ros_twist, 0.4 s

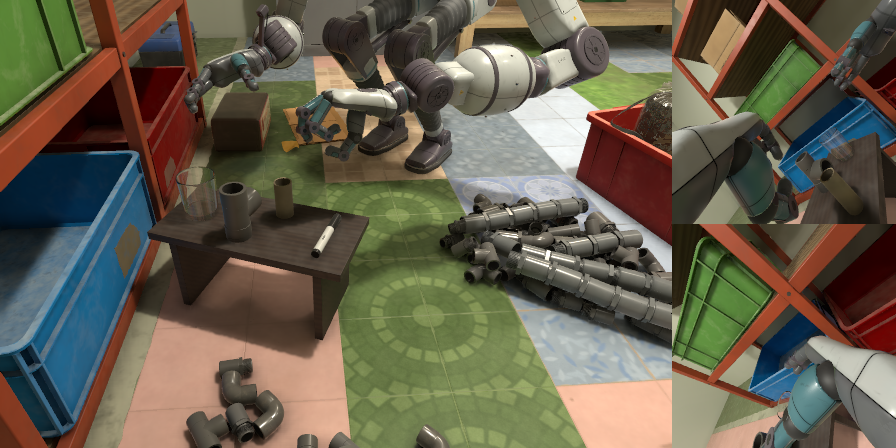R 735 -23 413, 68 71 -19, 67 -70 -22, 119, tips 21 -14 152, 30 130 154, 6 130 155. L 728 251 363, 63 -18 -76, -63 45 -63, 20, tips 24 -29 133, 25 -85 135, 9 -54 92. Camera 1342 839 783, -62 -54 -58, -66 75 0

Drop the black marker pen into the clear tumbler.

right_twist: {linear: {x: 0.000, y: 0.000, z: 0.000}, angular: {x: 0.00, y: 0.00, z: 0.00}}
right_gripper: {position: 0.119}
right_thumb: {thumb_x: 0.000, thumb_y: 0.000, thumb_z: 0.000}
right_index: {index_x: 0.000, index_y: 0.000, index_z: 0.000}
right_middle: {middle_x: 0.000, middle_y: 0.000, middle_z: 0.000}
left_twist: {linear: {x: -0.076, y: 0.035, z: -0.083}, angular: {x: 0.98, y: -0.14, z: -0.39}}
left_gripper: {position: 0.020}
left_thumb: {thumb_x: 0.000, thumb_y: -0.003, thumb_z: 0.000}
left_index: {index_x: 0.000, index_y: 0.000, index_z: 0.000}
left_middle: {middle_x: 0.000, middle_y: 0.000, middle_z: 0.000}
